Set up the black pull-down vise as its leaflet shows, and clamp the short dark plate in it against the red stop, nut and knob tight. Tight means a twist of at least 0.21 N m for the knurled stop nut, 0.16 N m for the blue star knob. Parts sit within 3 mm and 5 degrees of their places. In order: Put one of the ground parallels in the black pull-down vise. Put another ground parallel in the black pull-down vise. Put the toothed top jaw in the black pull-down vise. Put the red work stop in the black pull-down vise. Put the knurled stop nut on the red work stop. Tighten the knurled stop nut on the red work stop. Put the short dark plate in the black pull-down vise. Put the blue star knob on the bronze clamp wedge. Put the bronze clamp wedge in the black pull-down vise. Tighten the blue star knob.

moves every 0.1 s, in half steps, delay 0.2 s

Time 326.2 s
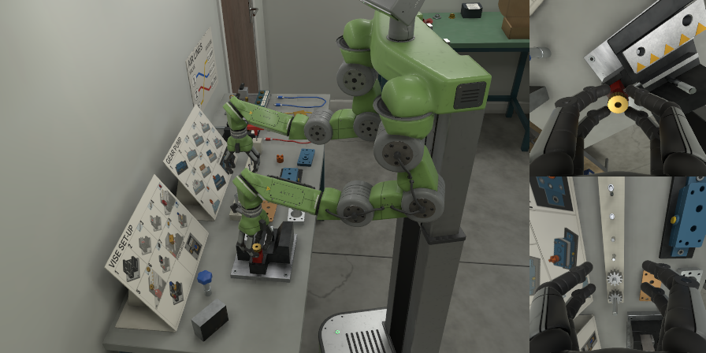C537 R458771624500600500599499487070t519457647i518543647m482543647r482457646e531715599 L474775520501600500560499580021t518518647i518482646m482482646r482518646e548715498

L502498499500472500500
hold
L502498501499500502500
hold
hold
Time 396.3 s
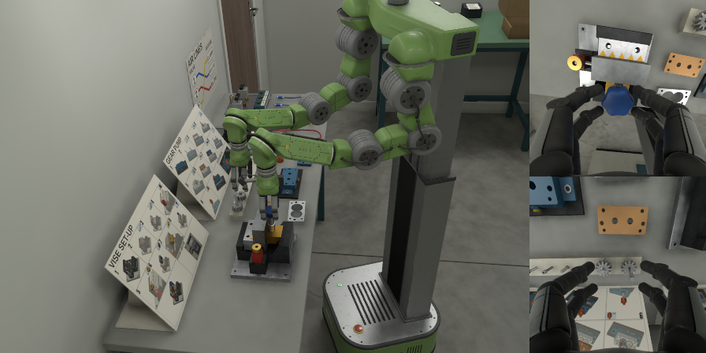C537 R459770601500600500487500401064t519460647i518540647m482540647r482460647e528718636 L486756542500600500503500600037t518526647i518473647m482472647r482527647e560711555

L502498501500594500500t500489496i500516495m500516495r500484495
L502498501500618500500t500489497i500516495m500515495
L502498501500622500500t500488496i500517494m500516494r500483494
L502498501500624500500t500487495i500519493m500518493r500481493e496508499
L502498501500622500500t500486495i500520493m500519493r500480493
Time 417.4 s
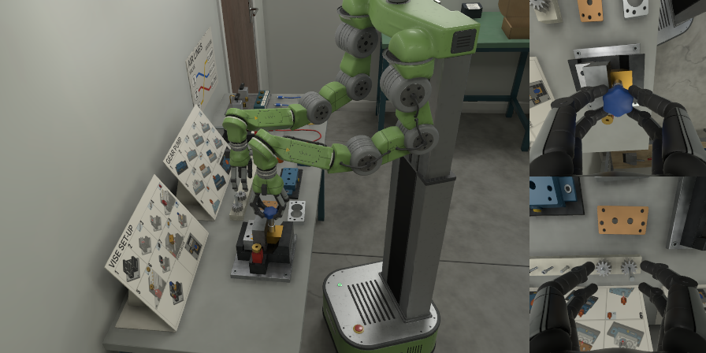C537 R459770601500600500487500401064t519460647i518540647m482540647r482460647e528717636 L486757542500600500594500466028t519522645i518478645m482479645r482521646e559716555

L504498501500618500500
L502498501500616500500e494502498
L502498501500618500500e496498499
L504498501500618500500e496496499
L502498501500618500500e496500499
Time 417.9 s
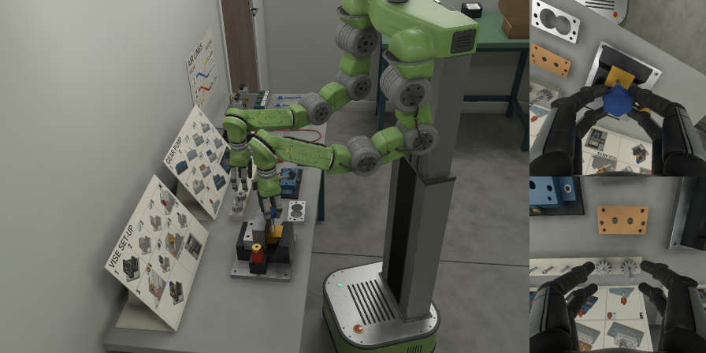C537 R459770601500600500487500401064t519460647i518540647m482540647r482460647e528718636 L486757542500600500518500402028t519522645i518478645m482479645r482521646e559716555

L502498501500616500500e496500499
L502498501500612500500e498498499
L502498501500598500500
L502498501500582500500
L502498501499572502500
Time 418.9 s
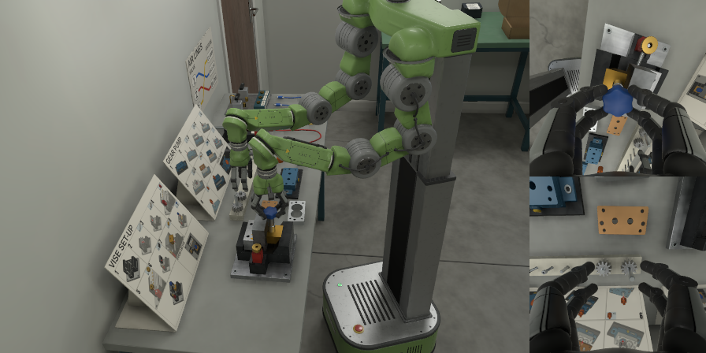C537 R459770601500600500487500401064t519460647i518540647m482540647r482460647e528718636 L486757542500600500400500495027t519521645i518478645m482479645r482521646e558719555

L501498498
Lm501515494
Lt498493497i500516495m500512496r500485495
Lt499497499i500506499m500504499r500495499
Lt500501500i500499500m500499500r500501500
Li500499500m500499500r500501500
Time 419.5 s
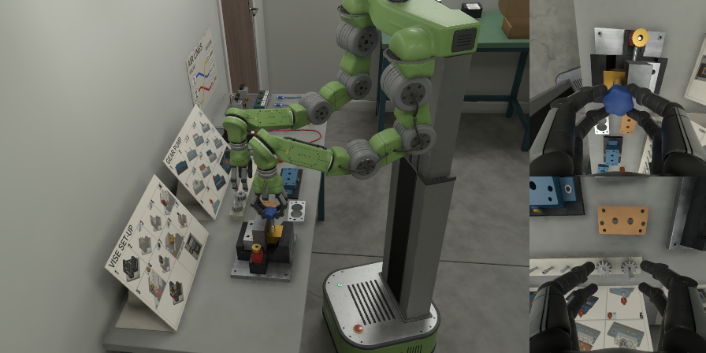C537 R459770601500600500487500401064t519460647i518540647m482540647r482460647e528718636 L486757542500600500401500511026t522520645i518477646m482481645r482521645e558719555

L501498498500504500500t500502500i500499500m500499500r500502500
Lt500503500i500499500m500499500r500502500
Lt499507500i500496500m500494500r500506500
Lt498508501i500493500m500490500r500507501
Lm500489500r500506501
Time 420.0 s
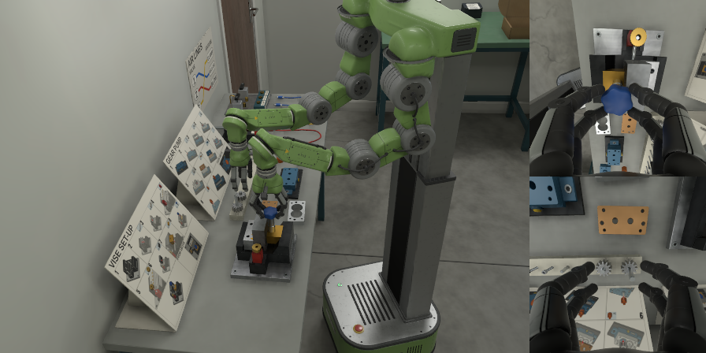C537 R459770601500600500487500401064t519460647i518540647m482540647r482460647e528718636 L486757542500600500401500514034t522523645i518474646m482477646r482524646e558719555

Lt498504501i500497500m500494500
L504498501m500498500r500502500
L504486501m500501501
Re498502499 L504472499r500501500e498472499
L506454485500494500500r500501500
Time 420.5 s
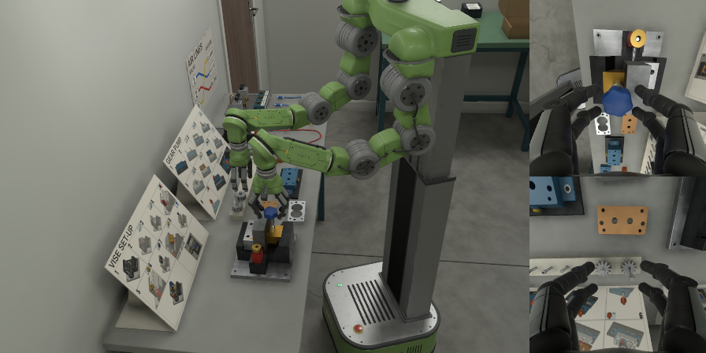C537 R459770601500600500487500401064t519460647i518540647m482540647r482460647e528718636 L486756542500600500401500514048t519531646i518468646m482467646r482531647e558719554

L512448466500486500500
L524460434500474500500
L532476407500466500500
L536490392500460500500
L536496392498460499500
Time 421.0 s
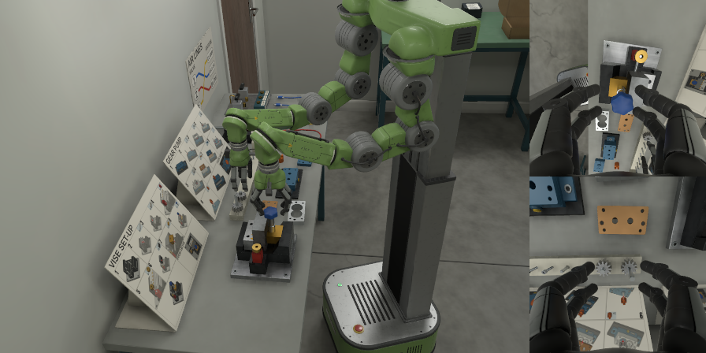C537 R459770601500600500487499401064t519460647i518540647m482540647r482460647e528718636 L489747532500600500400500501048t519531647i518468646m482468647r482531646e559711552

L536500394498460499500
L535502398498462499500
L532504407498464499500
L528508419498470499500
L520514446498480499500
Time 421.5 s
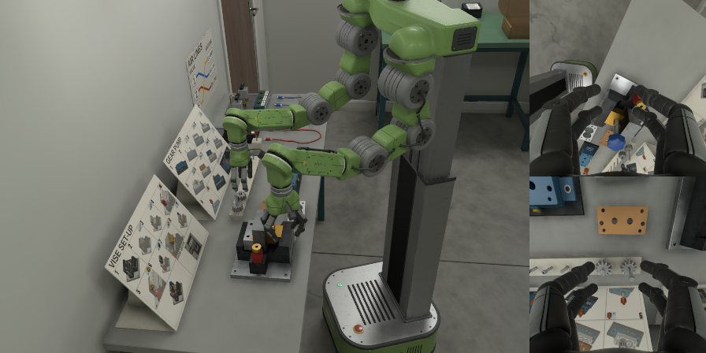C537 R459770601500600500487500401064t519460647i518540647m482540647r482460647e528718636 L498747504500600500406500466048t519531647i518468646m482468647r482532646e560709544

L510516472498488501500
L505510491
hold
L501498504
hold
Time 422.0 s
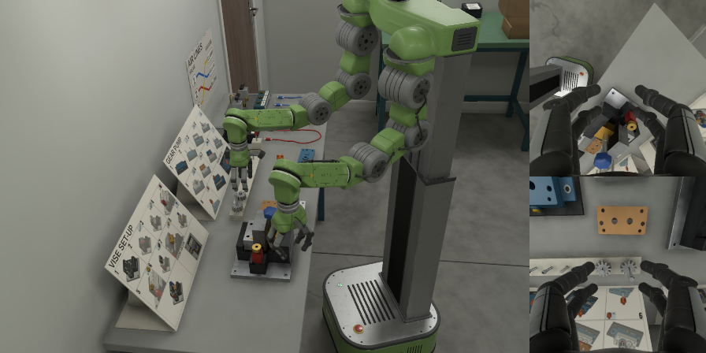C537 R459770601500600500487500401064t519460647i518540647m482540647r482460647e528718636 L501750494500600500411500453048t519531647i518468646m482468647r482532646e560711539

hold
hold
hold
hold
hold
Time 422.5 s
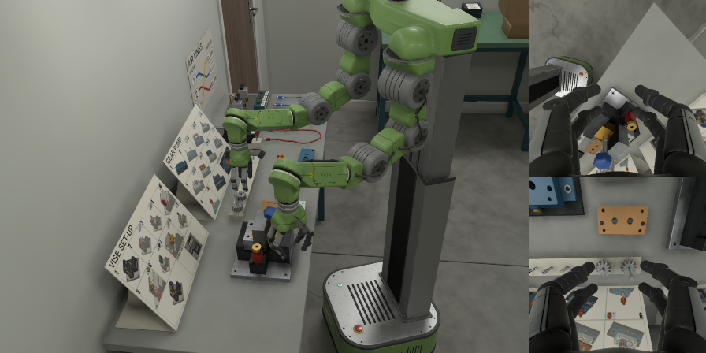C537 R459770601500600500487500401064t519460647i518540647m482540647r482460647e528718636 L501750494500600500411500454048t519531647i518468646m482468647r482532646e560711539

hold
hold
hold
hold
hold
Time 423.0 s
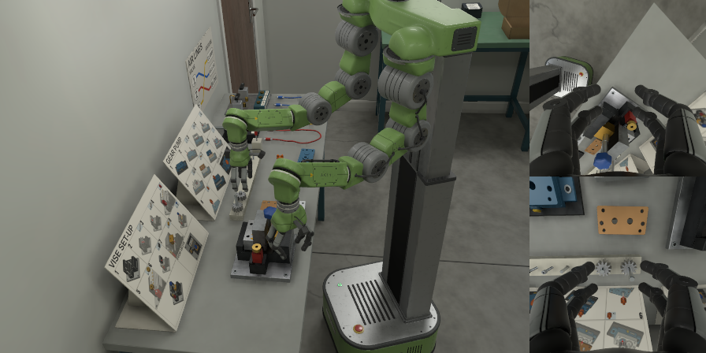C537 R459770601500600500487500401064t519460647i518540647m482540647r482460647e528718636 L501750494500600500411500454048t519531647i518468646m482468647r482532646e560711539

done
